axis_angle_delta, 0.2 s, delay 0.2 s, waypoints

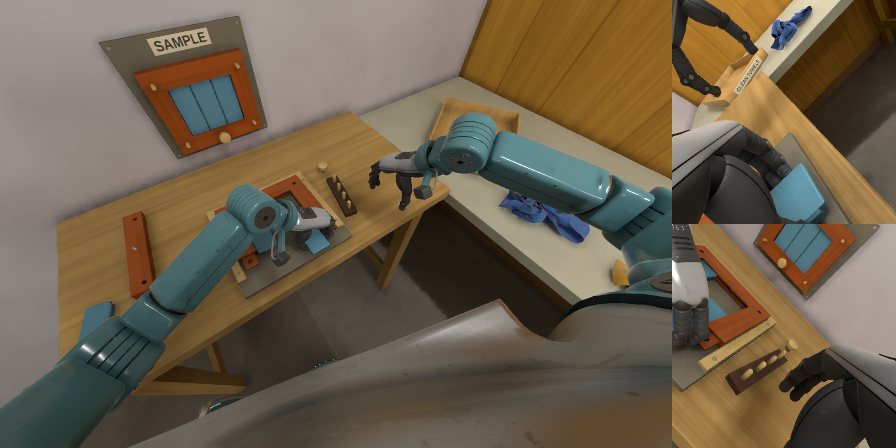R 442 -267 973, 1 0 -100, 94 35 1, 75, tips 15 2 124, 21 91 126, 4 92 125. L 427 -79 888, 4 0 -100, -26 96 -1, 46, tips 15 -14 124, 21 -75 125, 4 -76 125. Base. Camera 119 -23 1403, 54 -19 -82, -33 -94 0

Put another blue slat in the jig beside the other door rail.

right position: 0.0 -0.1 -0.1; rotation: -0.54 -0.57 0.62 0.3; gripper: 7.6; thumb: 0.0 0.0 0.0; index: 0.0 0.0 0.0; middle: 0.0 0.1 0.0
left position: 0.0 0.1 0.0; rotation: -0.26 0.62 -0.74 0.4; gripper: 5.3; thumb: 0.0 0.4 0.0; index: 0.0 -0.3 0.0; middle: 0.0 -0.4 0.0
base: 0.0 0.0 0.0
